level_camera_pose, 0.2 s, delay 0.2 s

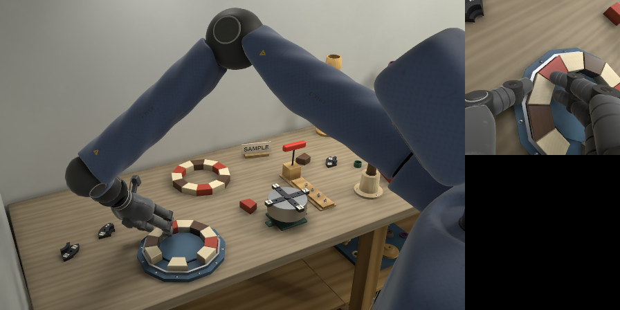R -212 847 1095, 33 82 47, 93 -21 -30, 27, tips 0 -26 176, 15 19 176, -15 27 178. Base. Camera 1717, 0 49 87, 100 0 0
R447712524533582547593479470027t500500500i500500500m500500500 B500500500

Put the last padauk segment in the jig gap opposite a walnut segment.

R449705525536584541590480461041t500493500i500512501m500504500
